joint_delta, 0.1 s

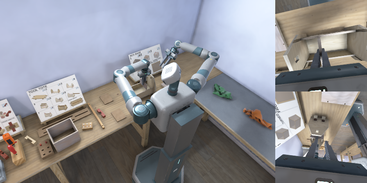R joints 103 72 -98 100 130 -74 -65, 551 -349 1183, 2 64 -77, -100 3 0, 32. L joints 89 -6 -98 75 90 -82 78, 589 -162 1010, 1 0 -100, 4 100 0, 8. Torso joints 815. Base. Camera -550 711 2342, 57 -40 -71, -55 -83 3

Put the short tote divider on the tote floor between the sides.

L496500498499497503500492 B500500500
